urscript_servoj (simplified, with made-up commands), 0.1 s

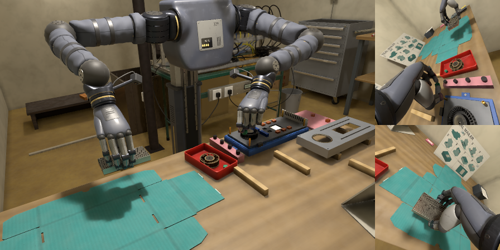R joints 79 95 -91 103 80 -41 14, 467 -525 108, 0 0 -100, 100 -4 0, 52, tips 15 12 125, 21 79 125, 4 79 125, -12 79 121, -28 75 109. L joints 77 12 -94 91 56 -38 29, 509 -160 82, 9 -18 -98, -45 87 -20, 3, tips 17 -34 106, 18 -59 108, 7 -45 65, -10 -42 58, -22 -41 52. Torso joints 718. Base. Camera 1061 -686 468, -78 46 -43, 53 85 -4
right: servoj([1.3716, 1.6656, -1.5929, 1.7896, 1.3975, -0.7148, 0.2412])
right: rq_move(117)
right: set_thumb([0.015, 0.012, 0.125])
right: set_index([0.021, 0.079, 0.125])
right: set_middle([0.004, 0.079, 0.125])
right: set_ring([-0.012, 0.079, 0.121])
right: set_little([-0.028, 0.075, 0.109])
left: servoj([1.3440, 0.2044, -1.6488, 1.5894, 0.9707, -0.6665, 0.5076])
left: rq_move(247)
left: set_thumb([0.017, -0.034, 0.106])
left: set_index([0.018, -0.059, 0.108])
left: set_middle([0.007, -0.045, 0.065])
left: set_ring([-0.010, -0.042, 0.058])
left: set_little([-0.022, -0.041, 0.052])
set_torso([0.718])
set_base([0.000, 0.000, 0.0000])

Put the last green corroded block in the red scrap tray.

right: servoj([1.3725, 1.6673, -1.5911, 1.7920, 1.3984, -0.7174, 0.2411])
right: rq_move(157)
right: set_thumb([0.016, 0.051, 0.115])
right: set_index([0.021, 0.057, 0.120])
right: set_middle([0.005, 0.066, 0.122])
right: set_ring([-0.012, 0.073, 0.121])
right: set_little([-0.028, 0.074, 0.109])
left: servoj([1.2861, 0.0072, -1.5915, 1.4431, 0.7304, -0.8283, 0.7855])
left: rq_move(254)
left: set_thumb([0.018, -0.038, 0.104])
left: set_index([0.019, -0.055, 0.107])
left: set_ring([-0.011, -0.042, 0.057])
left: set_little([-0.021, -0.041, 0.052])
